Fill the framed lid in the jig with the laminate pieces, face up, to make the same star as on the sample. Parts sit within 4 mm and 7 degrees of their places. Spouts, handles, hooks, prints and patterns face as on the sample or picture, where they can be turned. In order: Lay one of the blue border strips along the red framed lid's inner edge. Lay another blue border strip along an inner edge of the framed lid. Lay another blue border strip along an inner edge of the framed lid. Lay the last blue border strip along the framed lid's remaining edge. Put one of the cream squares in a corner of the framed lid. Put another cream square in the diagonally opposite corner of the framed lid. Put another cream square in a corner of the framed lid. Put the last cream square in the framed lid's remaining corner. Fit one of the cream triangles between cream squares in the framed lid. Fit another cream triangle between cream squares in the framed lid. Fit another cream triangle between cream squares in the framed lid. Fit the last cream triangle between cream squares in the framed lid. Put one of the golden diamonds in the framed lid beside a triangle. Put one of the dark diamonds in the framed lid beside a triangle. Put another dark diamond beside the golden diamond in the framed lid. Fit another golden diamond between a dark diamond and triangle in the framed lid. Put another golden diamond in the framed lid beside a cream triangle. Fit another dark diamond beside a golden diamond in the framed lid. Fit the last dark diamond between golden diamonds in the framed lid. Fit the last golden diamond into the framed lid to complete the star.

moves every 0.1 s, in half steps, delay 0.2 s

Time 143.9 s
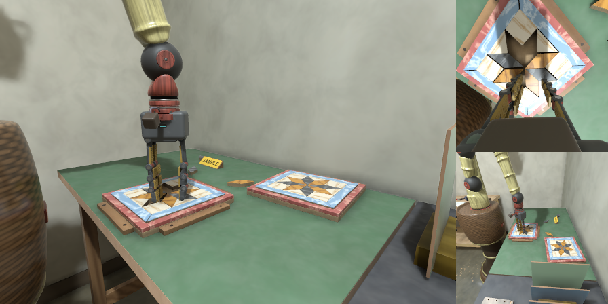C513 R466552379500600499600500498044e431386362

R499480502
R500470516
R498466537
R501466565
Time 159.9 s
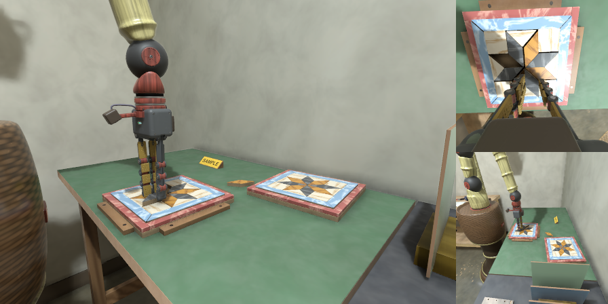C513 R459551379499600499570500428031e426384362

hold
hold
R498498499502502501513
hold
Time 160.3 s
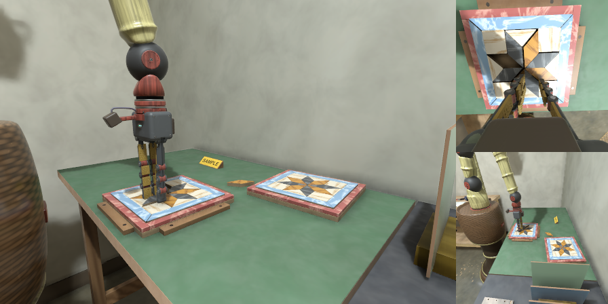C513 R459552379500600499570500428031e427385363

R499498498500500500500
hold
hold
hold
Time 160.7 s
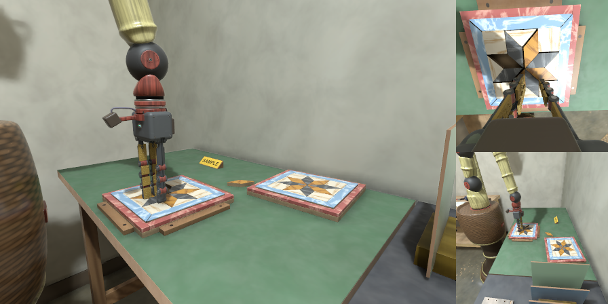C513 R459552379499600500569500428037e427385362

R499496498
R499490498
R502482501
R512470509500502500500
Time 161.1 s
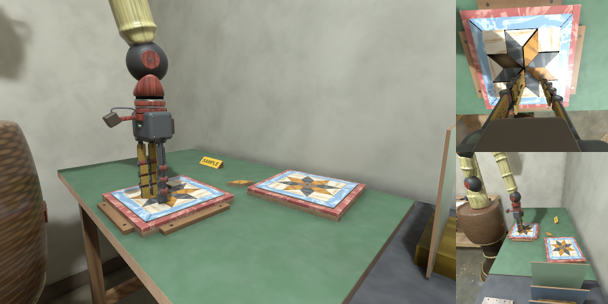C513 R459552379499600500569500428044e427385362

R524464519500504500500
R545466535500506500500
R561472550500510500500
R577482560500512500500
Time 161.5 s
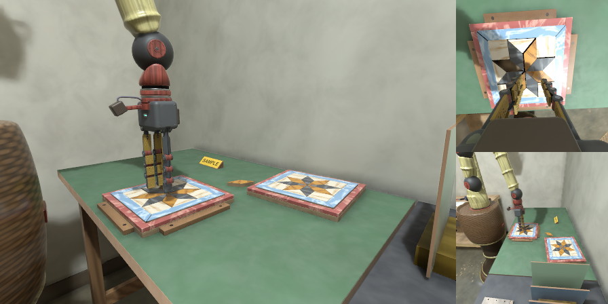C513 R462546381499600500568500426044e425382362

R586490566500514500500
R589496569502514501500
R589496569502514499500
R588496567501514498500
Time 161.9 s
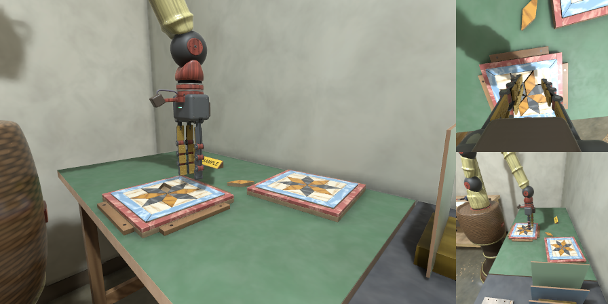C513 R480543395499600499561500420044e430385367

R586500566501514498500
R575512559502512499500
R563524550502510499500
R545532535
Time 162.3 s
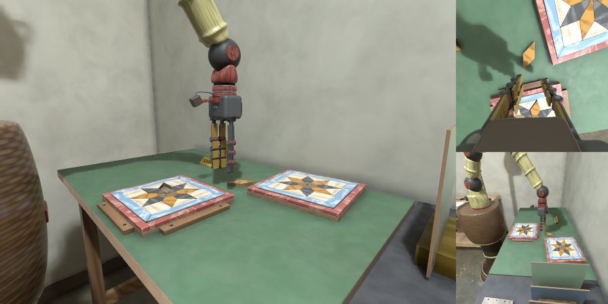C513 R499544410499600499552500415044e440393375

R525536521501504498500
R511530507
R502520501
R499508498
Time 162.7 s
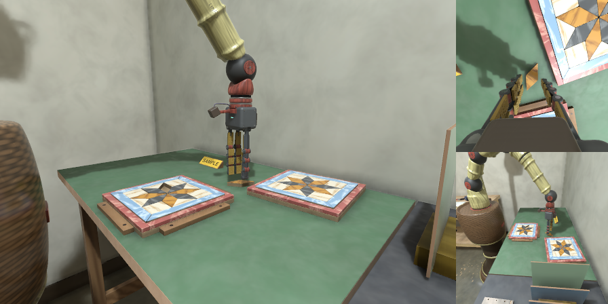C513 R508552417498600499548500412044e448404380

R499500498
hold
hold
R498506499500500500483
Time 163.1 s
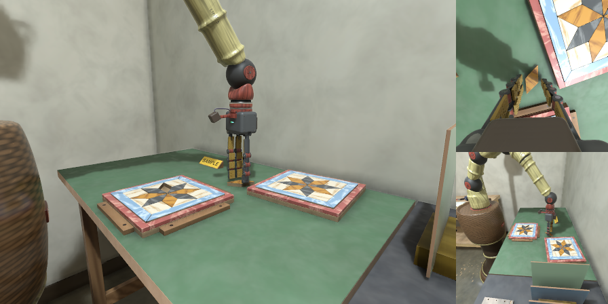C513 R508554417499600499548500412044e449406381

R498514499
hold
R499500498
R499496498
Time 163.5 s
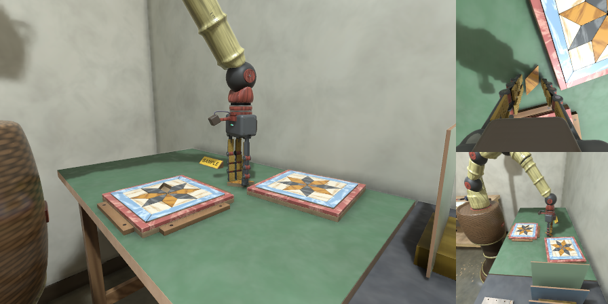C513 R508556417499600499548500412044e449407381

hold
hold
hold
hold
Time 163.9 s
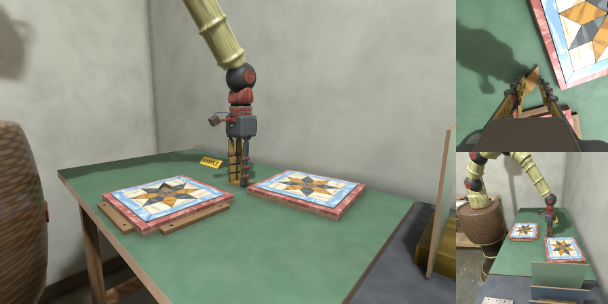C513 R508556417499600499548500412031e449408381

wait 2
R498496499
R498486499
R497472497
R488458493501508498500
R472450488500520500500
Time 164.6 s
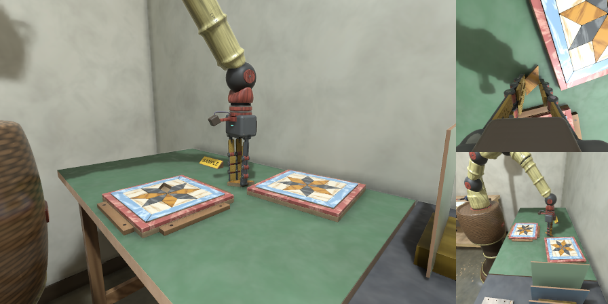C513 R508556417499600499548500412031e449407381

R451450481500534500500
R434458474499548502500
R419474470499558502500
R411488468499564502500
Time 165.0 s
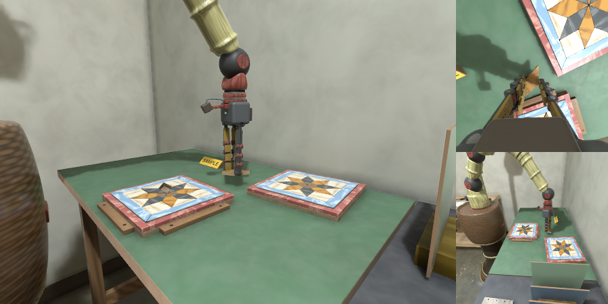C513 R504548416500600500539500408031e443398378

R408498465499568502500
R408500465502568501500
R408506465502568501500
R410512466499566502500
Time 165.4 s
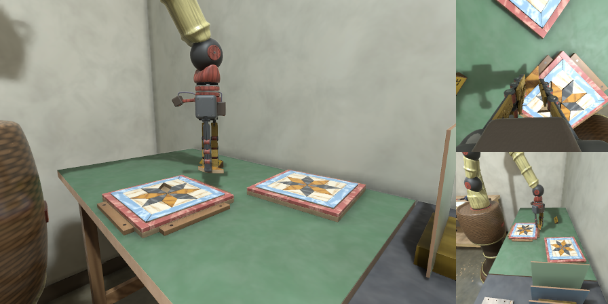C513 R487543409500600500495500400031e433389374

R419518470499560502500
R433520474499550502500
R453516481499536502500
R472510488502522501500
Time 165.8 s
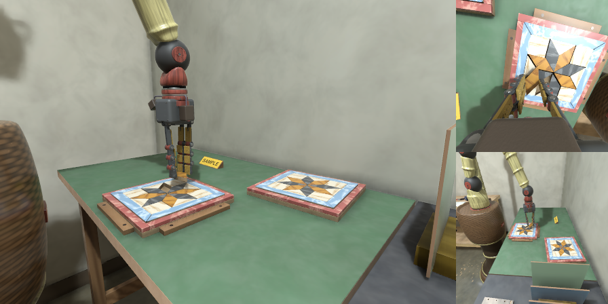C513 R465546402500600500444500417031e425385372

R486504492502510501500
R495500495500504500500
hold
hold
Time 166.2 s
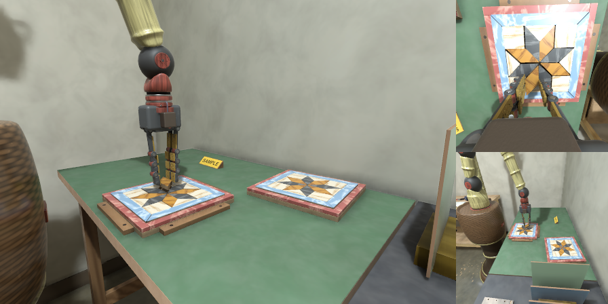C513 R458549399500600501429501430031e423385372

hold
R499500498
R499504498500502500500
R499508498
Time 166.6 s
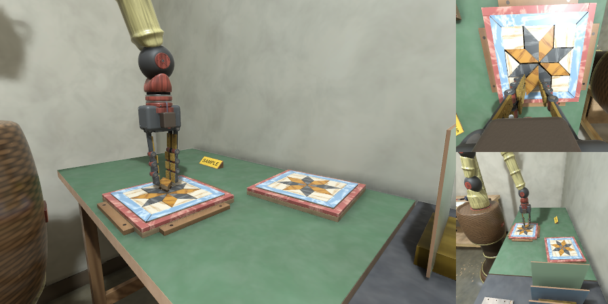C513 R458550399500600500429500430031e423385372

R501508498
R501506498
R499502496
R499500496
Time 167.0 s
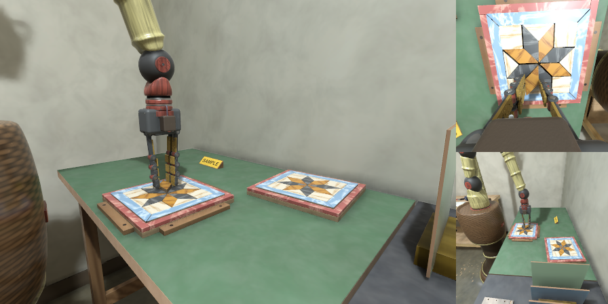C513 R458552399500600500428500431031e424386373

hold
R501498498
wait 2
R501498498502500501514
hold
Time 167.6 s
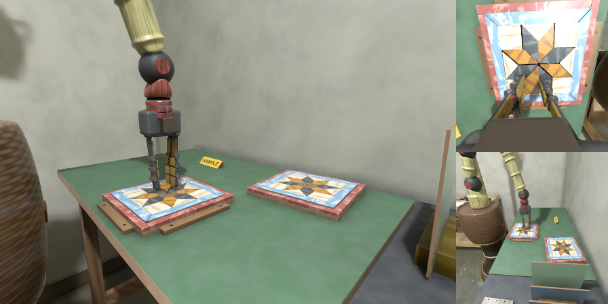C513 R458552399500600500428500431031e425387374

R499498498500500500500
hold
R499498498
hold
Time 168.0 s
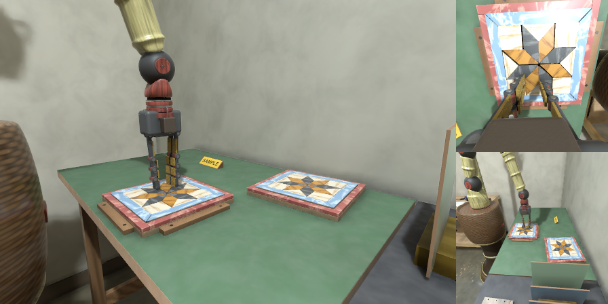C513 R458552399500600501428500431032e425387373

R499494498
R499480498
R501458498
R501430498
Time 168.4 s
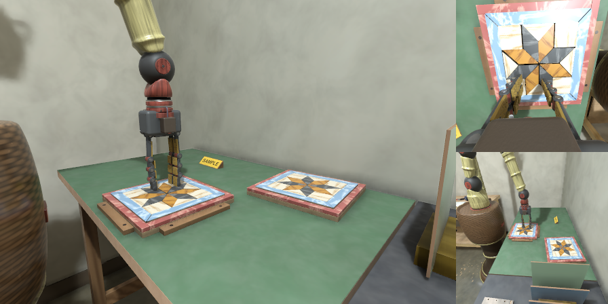C513 R458552399500600500428500431045e425387373

R499412498
R499404498
R499406498
R501424498
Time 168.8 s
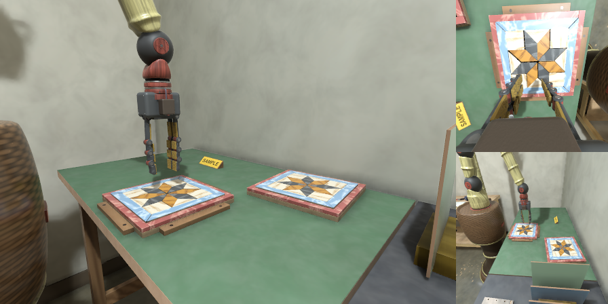C513 R458542399500600501428500431045e417378368

R501448498
R501474498
hold
R499498498
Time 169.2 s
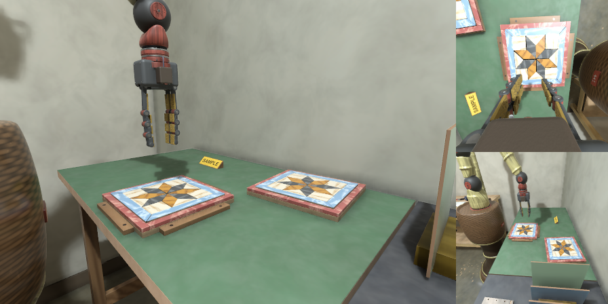C513 R457524398500600501428501431045e408370361

hold
hold
hold
hold
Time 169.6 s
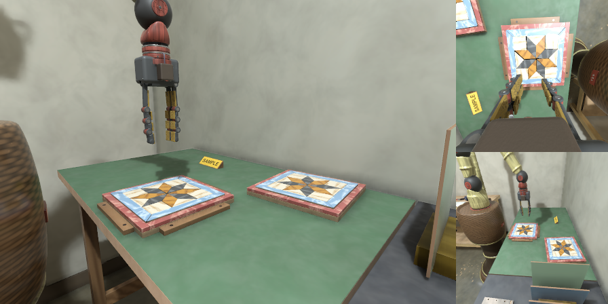C513 R458523399500600500428500431045e407369361

hold
hold
hold
hold
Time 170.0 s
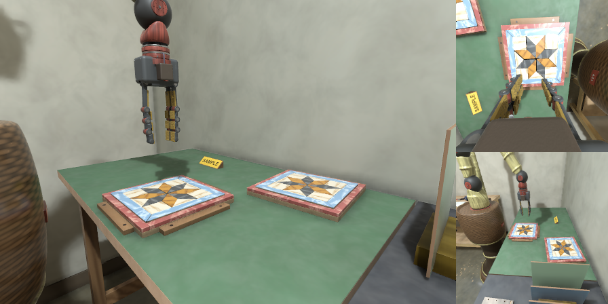C513 R458523399500600500428500431045e407369361

R499496498
hold
hold
hold
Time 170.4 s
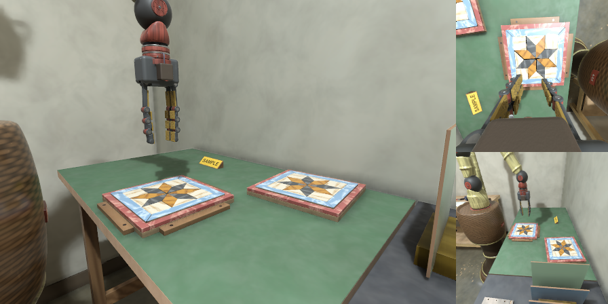C513 R458522399500600500428500431045e407369361

done
